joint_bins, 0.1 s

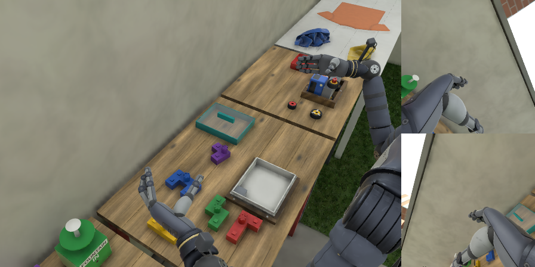R joints 7 22 37 123 93 -72 60, 450 -287 471, 21 97 12, 98 -20 -7, 96, tips 15 -12 123, 21 106 124, 4 106 125, -13 107 122, -28 104 102. L joints 5 20 52 123 86 -66 57, 442 407 490, 56 -81 16, -82 -58 -4, 96, tips 15 12 123, 21 -106 124, 4 -106 125, -13 -107 122, -28 -104 102. Torso joints 791. Base. Camera 90 726 1054, 48 -56 -67, -75 -67 2

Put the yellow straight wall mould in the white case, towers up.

125 128 132 133 131 127 130 255 128 128 128 128 128 128 128 128 128 128 128 128 128 128 128 126 127 133 132 132 126 129 255 128 128 128 128 128 128 128 128 128 128 128 128 128 128 128 128 140 128 128
